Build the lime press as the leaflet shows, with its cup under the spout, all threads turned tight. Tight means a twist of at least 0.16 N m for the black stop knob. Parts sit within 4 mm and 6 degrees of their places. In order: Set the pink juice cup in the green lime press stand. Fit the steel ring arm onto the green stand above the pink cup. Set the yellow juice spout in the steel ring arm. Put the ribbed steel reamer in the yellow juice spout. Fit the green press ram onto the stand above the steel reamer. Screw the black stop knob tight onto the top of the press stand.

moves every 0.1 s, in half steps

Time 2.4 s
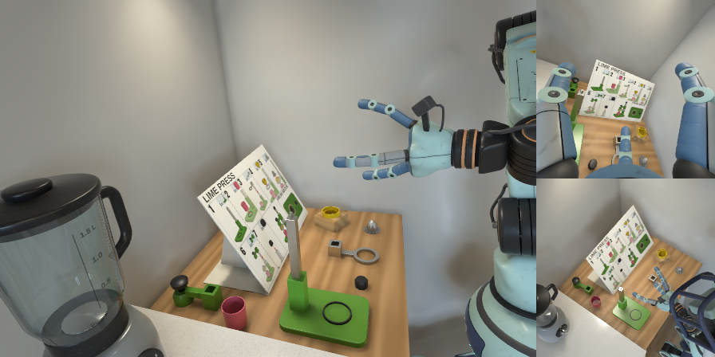C522 R537543384419507558558500581142t500418647i571541647m429541647e629507418

hold
R500496500
R500486500e502486499
R500472500e503470497
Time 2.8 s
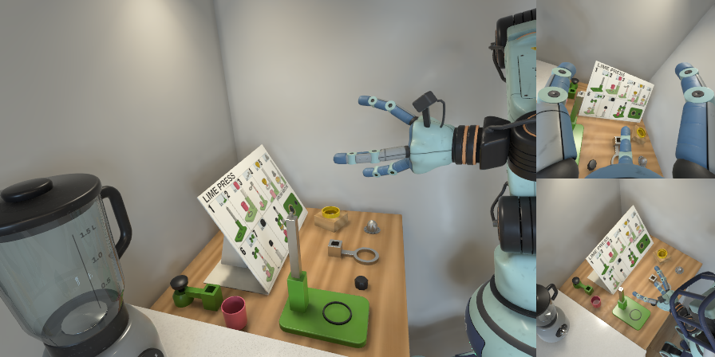C522 R537541384419507558558500581142t500418647i571541647m429541647e629506418

R500460500e504460498
R500450500e505460502
R500448500e505460502
R498454501e502460499
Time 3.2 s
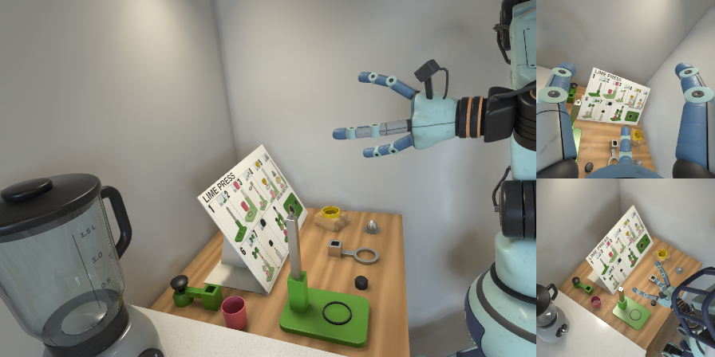C522 R537530384419507558558500581142t500418647i571541647m429541647e630498418

R498458501e502460499
R500460500e502458499
R500458500501500502500e500456500
R500458500e501454497
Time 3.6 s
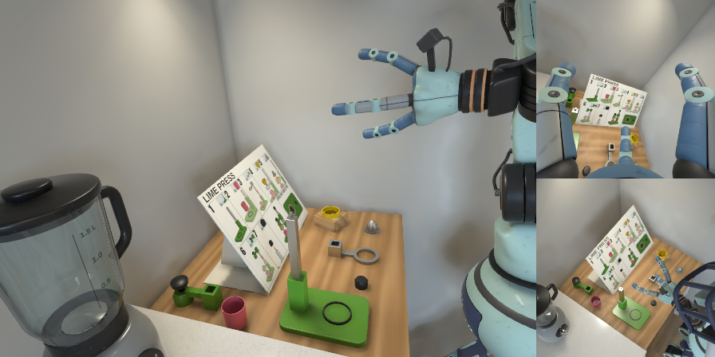C522 R537521384419506558558500581142t500418647i571541647m429541647e631488418

R498458501e501454497
R498458501e501454497
R500460500e499452498
R500470500e497452495
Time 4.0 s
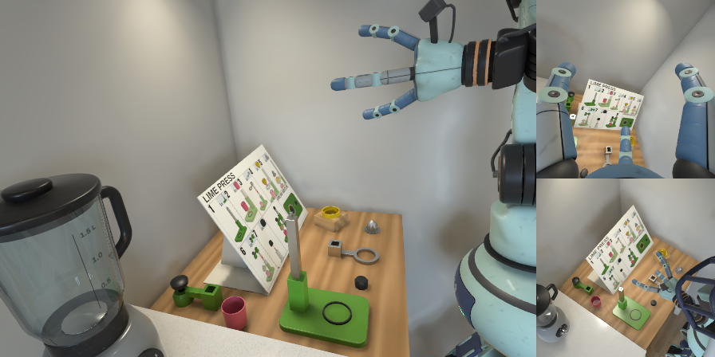C522 R537512384419506558558500581142t500418647i571541647m429541647e631478417

R500482500499500498500e496456491
hold
hold
hold
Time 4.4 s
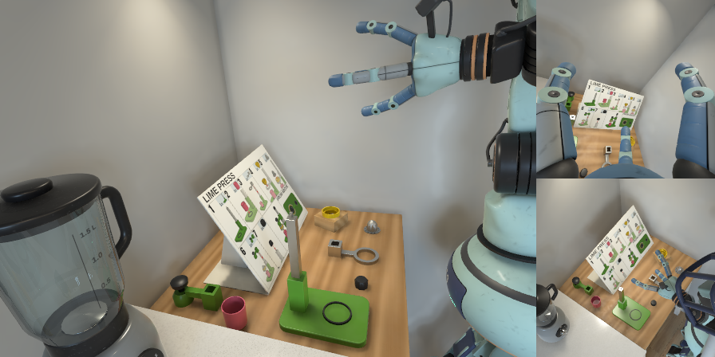C522 R537511384419507558558499581142t500418647i571541647m429541647e630472416

hold
hold
R487512501488508503500t500505500i495497500m505497500
R480524500477516508500t500512500i490494500m510494500
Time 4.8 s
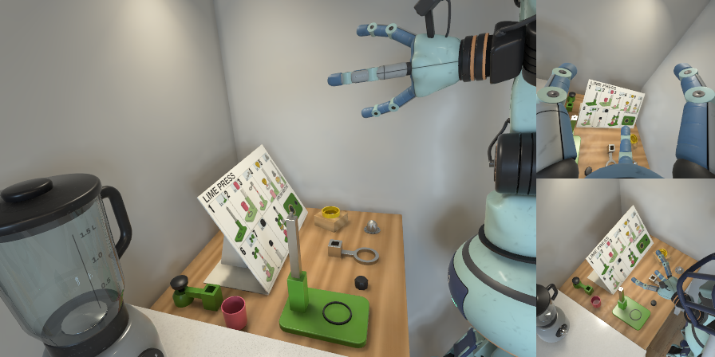C522 R536512385421509561561505579140t500422647i567539647m433539647e630472414

R479528497474520510500t500511500i490494500m510494500
R477526498472522511500t500509499i491495499m509495499
R478526501472522511500t500506500i491495500m509495500
R478528501472522511500t500505500i490495500m510495500
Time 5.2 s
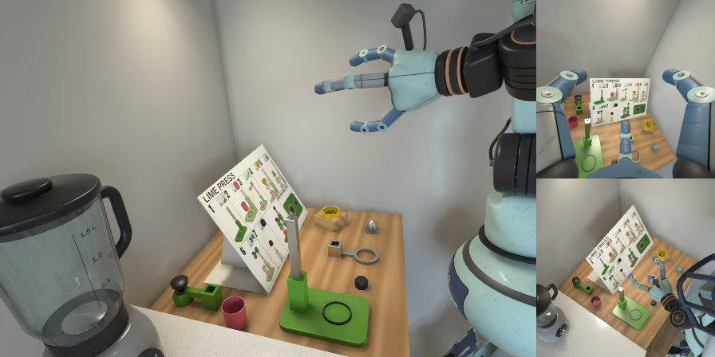C522 R531519385431517570572526564113t500434647i555532647m445532647e623468403

R478528501474522510500t500506500i490494500m510494500
R476528500474522510500t500507500i490494500m510494500
R478526499473522513500t500508500i490494500m510494500
R478528499473522513500t500508500i491495500m509495500
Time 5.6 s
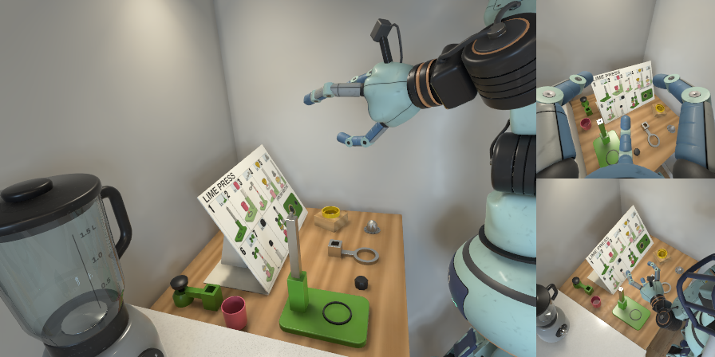C522 R526526385442527577578544544088t500443647i543525647m457525647e616467394

R478528499475522512500t500508500i496498500m504498500
R478528499475522514500t500509500i496498500m504498500
R478528499475524514500t500509500
R476530500472526515500t500500499i496497500m504497500
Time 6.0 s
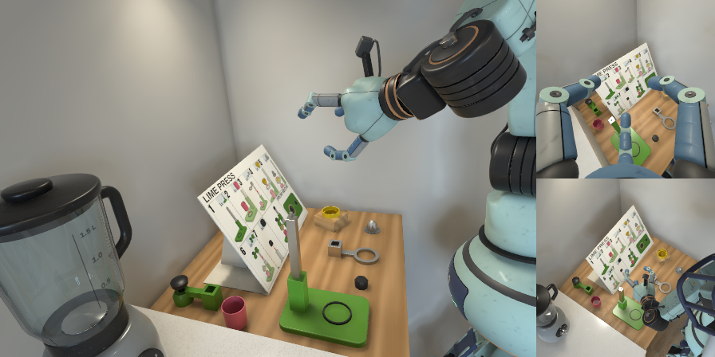C522 R522532385454537580579558519074t500453647i538522647m462522647e609467387

R466542498463534519500t500504499i491494498m509494498
R457554498454546525500t500503500i497498499m503498499
R448564498450556530500t500510499i492496498m507496498
R446570498449560532500t500502501i505503501m495503501
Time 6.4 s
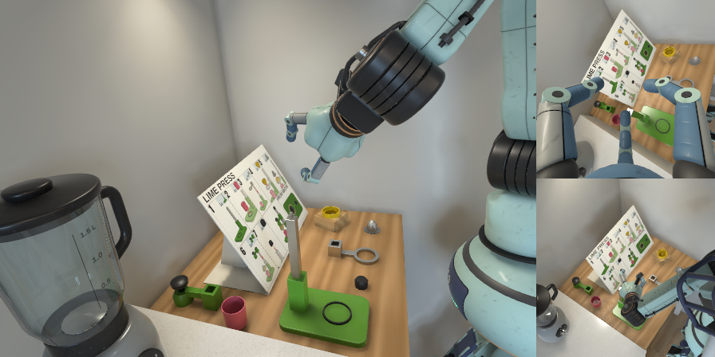C522 R512546384474558578563571468059t500459646i531518645m469518645e596470379

R445572499447564533500
R445570499450566534500
R443570500452568535500t500499500
R443568500454568534500
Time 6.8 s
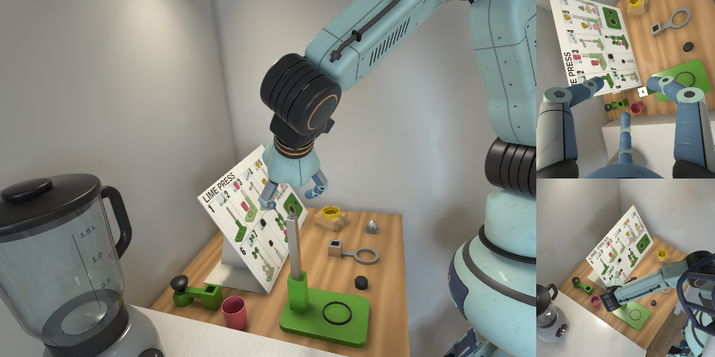C522 R501562384492579560516561422070t500457647i537521647m463521647e581475376

R441566501455570532500
R439566502457574531500
R439568502460574532500
R439568502463576530500
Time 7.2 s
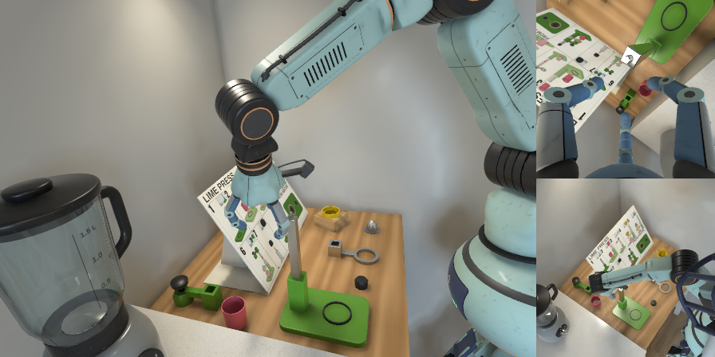C522 R487578383499594535456531416070t500457647i537521647m463521647e568483378

R442566503464576528500
R442566503466578527500
R446568503467580524500
R451570503467580520500
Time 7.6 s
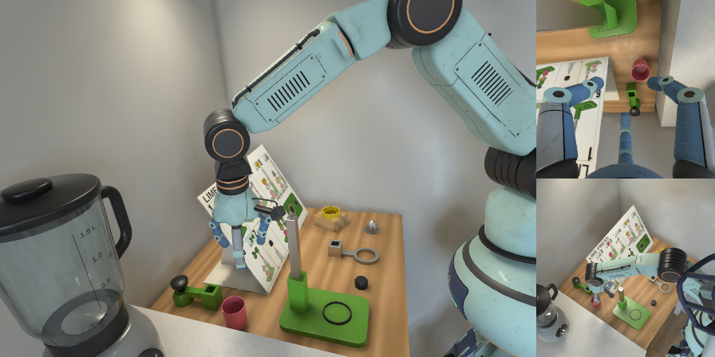C522 R475593383496599511411501454070t500457647i537521647m463521647e557491383

R461572502468580517500
R470572501469580514500
R480566500473572508500
R488556499478562504500
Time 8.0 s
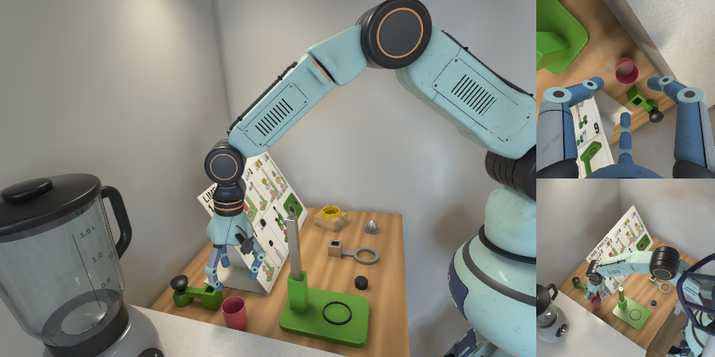C522 R468608383489599494401490511070t500457647i537521647m463521647e549498387

R497546497481550502500
R501538497486538502500
R502522499494522501500
R502506499
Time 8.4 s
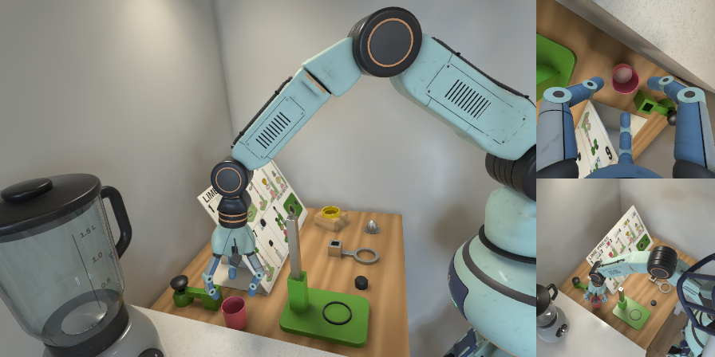C522 R468615382486599489407491536070t500457647i537521647m463521647e547501389

hold
hold
R500500500
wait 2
R497522499
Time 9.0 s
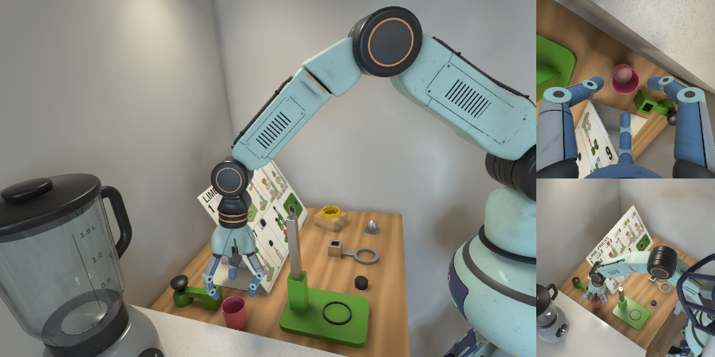C522 R468615382486598489407491535070t500457647i537521647m463521647e547501389

R496544495497500499500
R493550494
R494546496500498500500
R496540495
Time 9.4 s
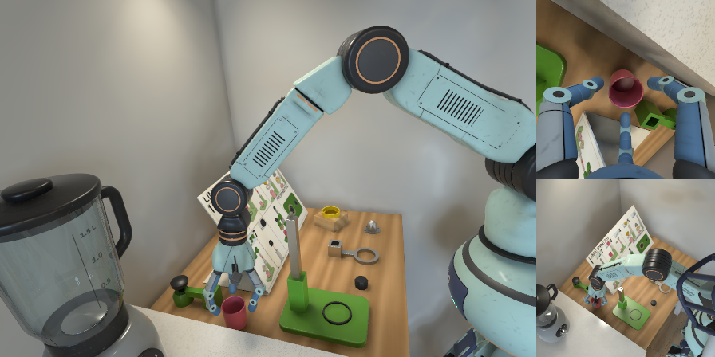C522 R467626381487599488407492535070t500457647i537521647m463521647e542507389

R496534495
R497520497
hold
hold
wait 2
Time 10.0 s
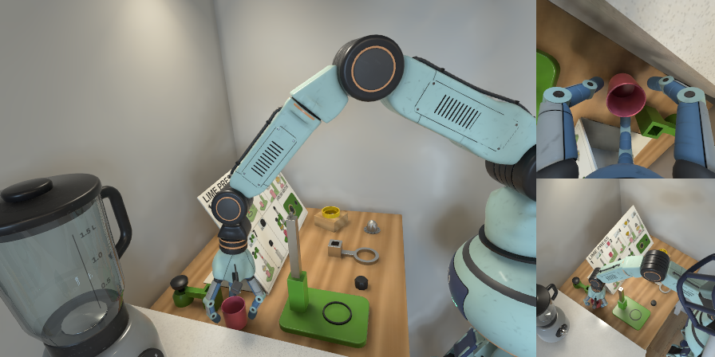C522 R466629381487598488407492535070t500457647i537521647m463521647e540510388

Rt500512500i490494500m511494500
hold
Rt500512500i489494500m510494500
Rt500504499i495497499m505497499
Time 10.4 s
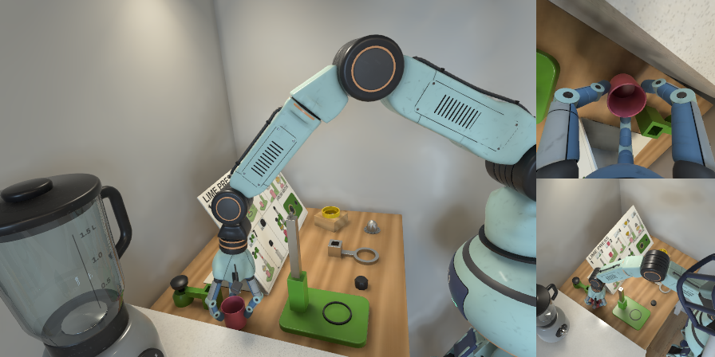C522 R466629381487598488407492535050t500468647i529517647m472516647e540510388

Rt500508497i490494496m510494496
Rt500513495i484490493m516491493
Ri484491493m517491493
Rm516491494
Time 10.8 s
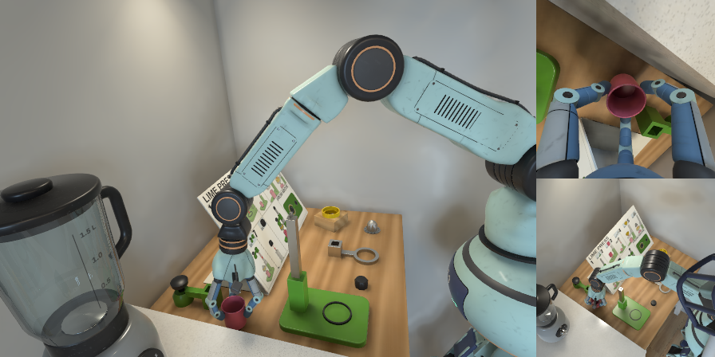C522 R466629381487598488407492535047t500469646i527516646m473515646e540510388

Ri485491494
hold
hold
R502476499
R505446497
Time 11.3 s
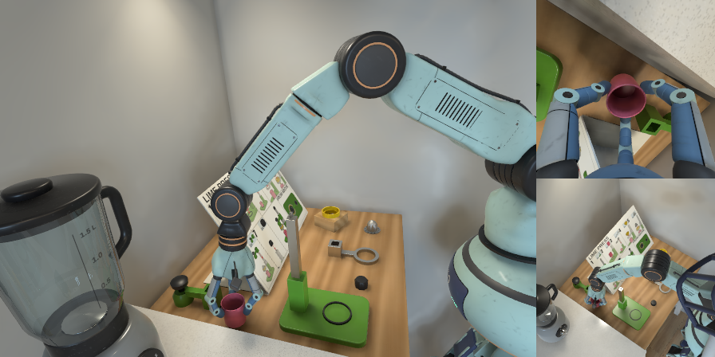C522 R467626381487598488407492535047t500469646i527516646m473515646e541509388

R520422491499496498500
R532406483499492498500
R541400479497490499500
R551400476495488498500
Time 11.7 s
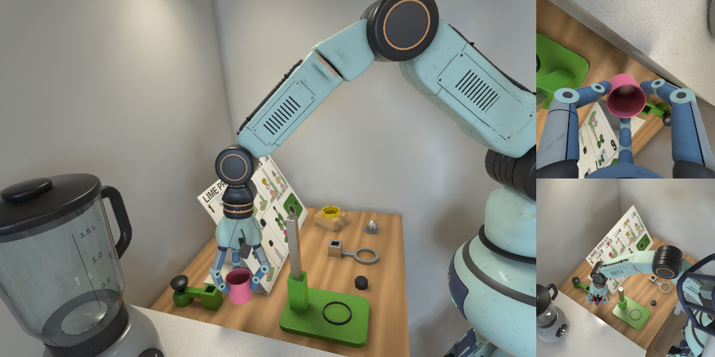C522 R474605377488598486405492529047t500469646i527516646m473515646e552495387

R555404477490488498500
R558404478488486499500
R560408477487484500500
R563408475483482501500
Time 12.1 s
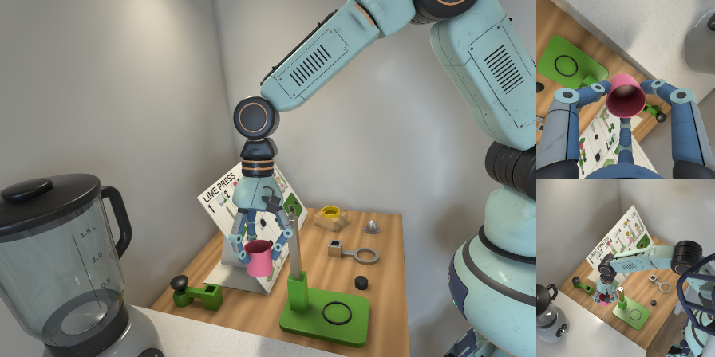C522 R487584371490597476402494519047t500469646i527516646m473515646e568482388

R570416474481482502500
R580424474480482505500
R593448477483482506500
R602478482488484503500
